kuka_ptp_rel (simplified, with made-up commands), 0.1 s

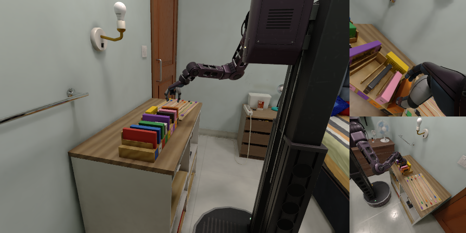R joints 9 46 -29 116 19 -66 43, 449 -216 946, 4 0 -100, 100 0 4, 47, tips 13 9 104, 20 69 105, 5 69 105, -8 34 55, -18 33 50. Torso joints 819. Base. Camera 184 752 1214, 24 -91 -34, -96 -26 3

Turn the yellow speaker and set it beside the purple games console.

PTP_REL {A1 2.89, A2 -3.11, A3 -1.11, A4 -4.03, A5 -1.35, A6 0.99, A7 -1.08}
